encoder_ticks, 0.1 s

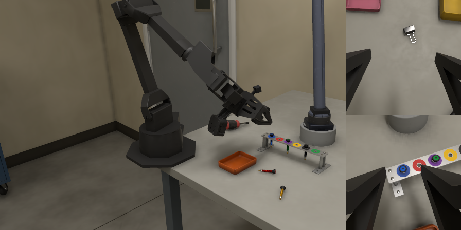R joints 60 -18 147 64 45 76, 84 -173 103, -37 62 -69, 87 49 -3, 36. L joints -41 -23 128 43 77 83, 324 524 193, 45 -48 -75, -71 -71 2, 66. Camera 986 -307 479, -92 -12 -36, -10 99 -7
2727,1844,3719,2772,2563,2913,36,1578,1791,3508,2532,2921,2993,66

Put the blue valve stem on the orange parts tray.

2735,1860,3718,2785,2560,2900,36,1578,1791,3508,2532,2921,2993,66
